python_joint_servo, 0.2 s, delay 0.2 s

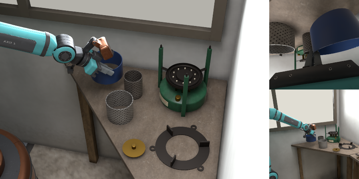R joints 6 -7 125 1 15 -1, 697 -67 123, 73 -7 -68, 10 99 0, 4. Camera 385 -1230 1184, 24 68 -70, 93 -36 -2
arm.servo_j([0.106, -0.127, 2.188, 0.021, 0.259, -0.021])
arm.gripper.move(0.004)

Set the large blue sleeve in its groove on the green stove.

arm.servo_j([0.142, -0.136, 1.969, -0.001, 0.483, 0.002])
arm.gripper.move(0.000)
